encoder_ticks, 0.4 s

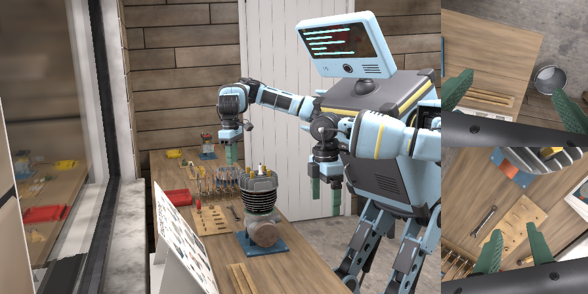R joints 147 51 -115 105 108 -85 105, 493 -283 281, 0 0 -100, 84 55 0, 34. L joints 121 43 -83 102 95 -98 40, 507 207 264, 0 -1 -100, 34 94 -1, 110. Torso joints 402. Base. Camera 1253 959 672, -49 -84 -23, -86 51 -6
3724,2631,737,3238,3277,1085,3244,34,3421,2536,1100,3209,3128,935,2503,110,402,0,0,2048

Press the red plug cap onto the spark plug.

3667,2755,689,3188,3189,1122,2924,34,3422,2535,1100,3208,3128,934,2503,110,402,0,0,2048
